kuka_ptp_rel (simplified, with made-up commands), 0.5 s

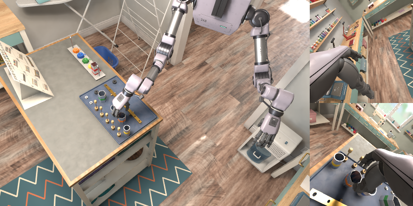R joints 39 -1 53 -18 -59 30, 691 -302 113, 0 1 -100, 91 -41 0, 56, tips 15 11 124, 24 82 125, 5 83 125, -11 40 66, -27 38 59. L joints 32 28 98 28 -92 4, 592 425 292, 0 0 -100, -100 0 0, 96, tips 15 12 123, 26 -105 124, 5 -106 125, -16 -106 122, -40 -102 103. Torso joints 784. Base. Camera 1330 79 1292, -55 -16 -82, -40 91 9

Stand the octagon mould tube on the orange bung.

R: PTP_REL {A1 0.29, A2 0.01, A3 -7.32, A4 -2.30, A5 6.53, A6 3.33}
R: GRIP(56.5)
